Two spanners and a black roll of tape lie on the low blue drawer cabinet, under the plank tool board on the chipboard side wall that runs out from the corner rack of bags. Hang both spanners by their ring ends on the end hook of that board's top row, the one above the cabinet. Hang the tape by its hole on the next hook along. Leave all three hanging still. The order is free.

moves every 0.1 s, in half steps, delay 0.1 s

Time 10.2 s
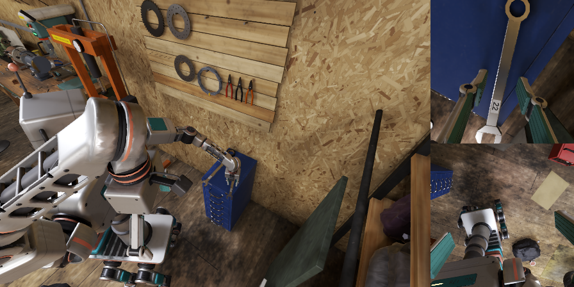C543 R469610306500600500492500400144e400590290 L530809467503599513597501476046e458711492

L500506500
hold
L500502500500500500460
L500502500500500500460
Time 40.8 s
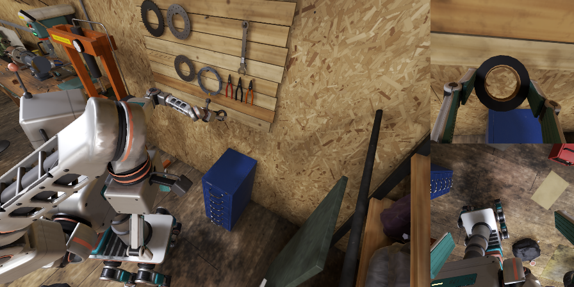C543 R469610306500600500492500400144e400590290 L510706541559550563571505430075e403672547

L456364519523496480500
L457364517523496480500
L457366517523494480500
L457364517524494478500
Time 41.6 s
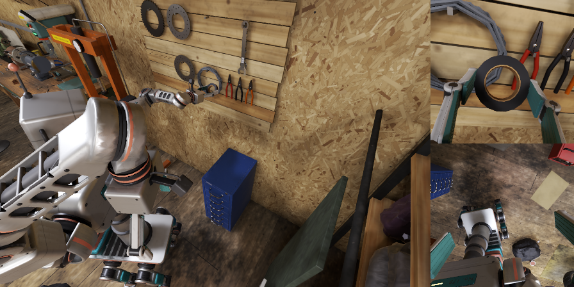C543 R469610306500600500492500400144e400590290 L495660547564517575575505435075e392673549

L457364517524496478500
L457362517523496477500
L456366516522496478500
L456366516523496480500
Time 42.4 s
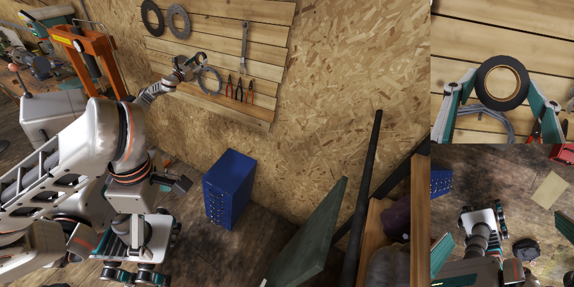C543 R469610306500600500492500400144e400590290 L481613552560481578579503439075e389673549

L466368523523496480500
L481372533521496480500
L505386547518496483500
L529406561513498487500
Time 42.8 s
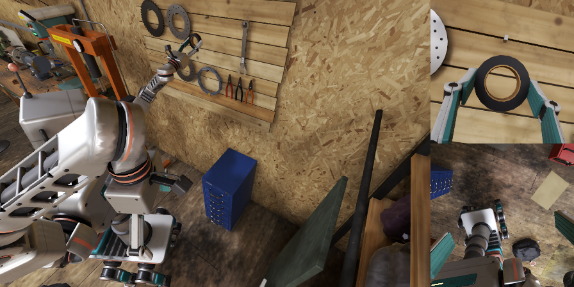C543 R469610306500600500492500400144e400590290 L475591557555464576581501441075e391670549

L549434567510500492500
L556458564
L546478546
L532492528501500498500
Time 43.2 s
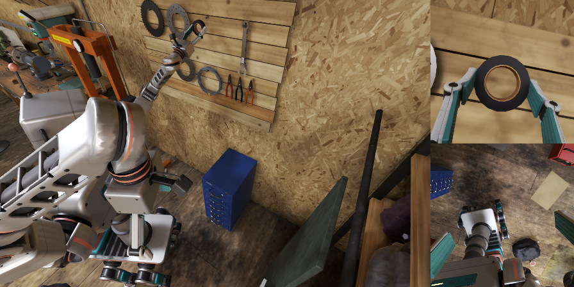C543 R469610306500600500492500400144e400590290 L483579568553458574582500442075e396667548

L515498513
hold
hold
hold
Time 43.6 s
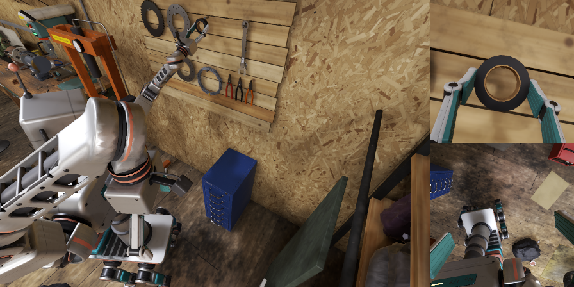C543 R469610306500600500492500400144e400590290 L485578570552458574582500442075e397666548

L503492499
L505484503
L509470508
L513464516
L519470525
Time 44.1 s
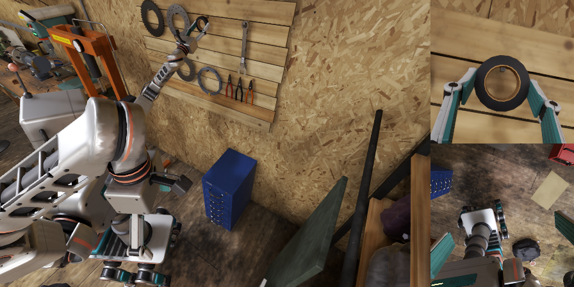C543 R469610306500600500492500400144e400590290 L486575571552458574582500442075e399664548

L523482530
L524494536
L524500536
L520508531
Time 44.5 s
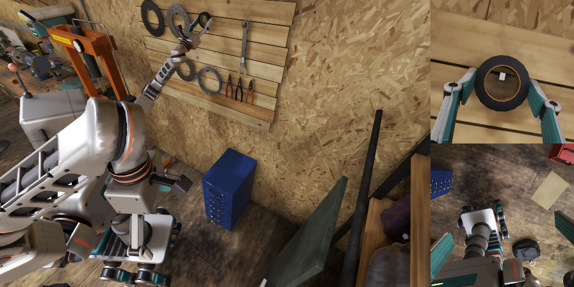C543 R469610306500600500492500400144e400590290 L490572576552458574582500442075e402662547

L516512523
L510516514
L506516506
hold
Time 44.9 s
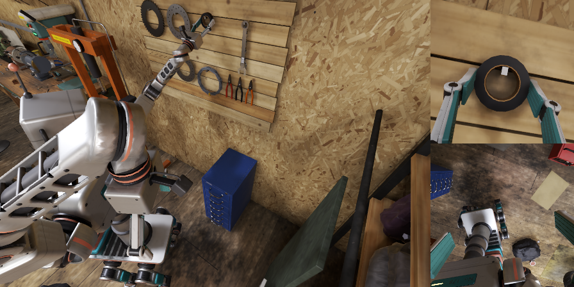C543 R469610306500600500492500400144e400590290 L493574580552458574582500442075e402662547

hold
hold
L500502500500500500533
hold
hold
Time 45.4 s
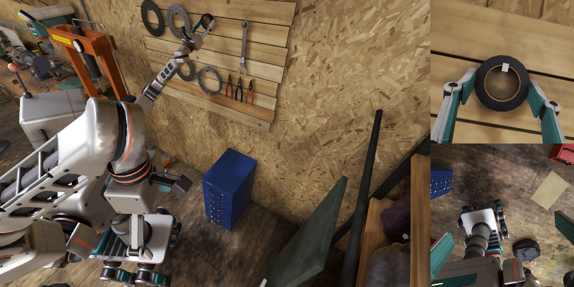C543 R469610306500600500492500400144e400590290 L493575580552458574582500442075e402663547

hold
hold
hold
L498500499
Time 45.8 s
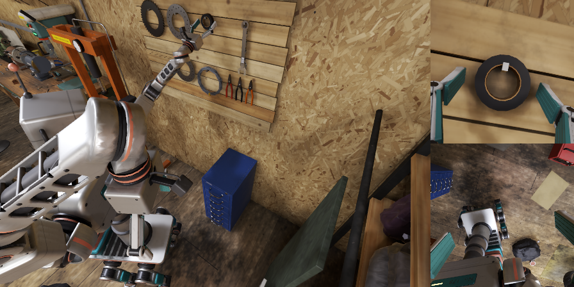C543 R469610306500600500492500400144e400590290 L493575580552458574582500442108e401663547

L492502490
L484504477
L468508454
L452512434
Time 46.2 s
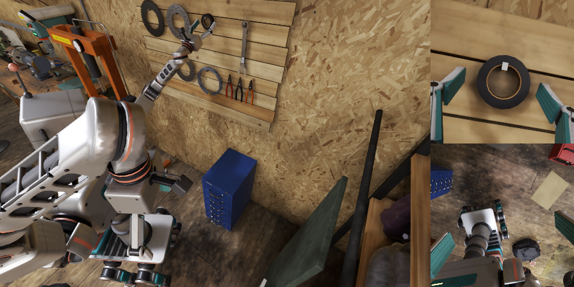C543 R469610306500600500492500400144e400590290 L492576578552458574582500442109e401664547

L442516418
L436518412
L440518417
L449514429
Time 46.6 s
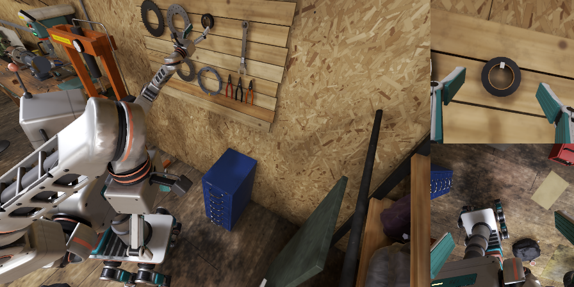C543 R469610306500600500492500400144e400590290 L482579564552457574581500442108e397666548

L466510451
L478506471
hold
hold
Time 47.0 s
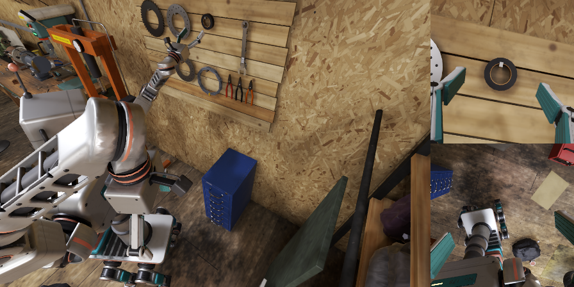C543 R469610306500600500492500400144e400590290 L476580556552457574582500442108e396666548

hold
hold
hold
hold
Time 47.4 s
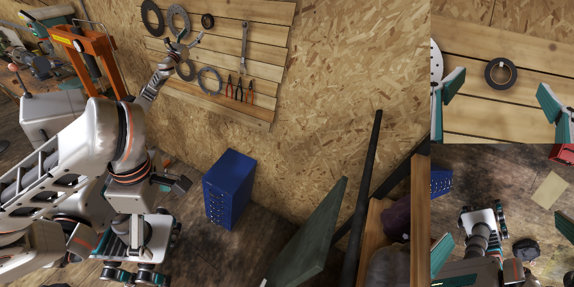C543 R469610306500600500492500400144e400590290 L476580556552458574582500442108e396666548

hold
hold
hold
hold
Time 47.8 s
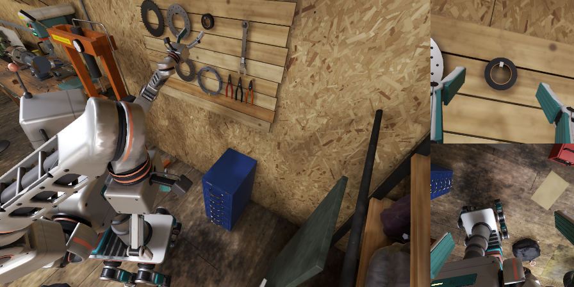C543 R469610306500600500492500400144e400590290 L476580556552458574582500442108e396666548

hold
hold
hold
hold
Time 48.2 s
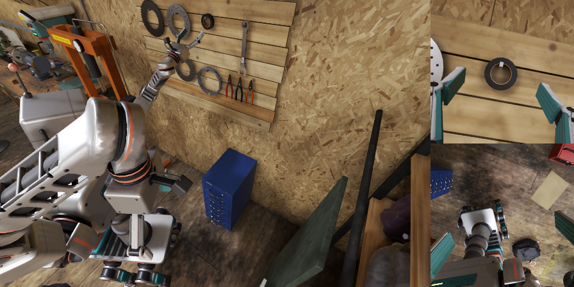C543 R469610306500600500492500400144e400590290 L476580556552458574582500442108e396666548

done
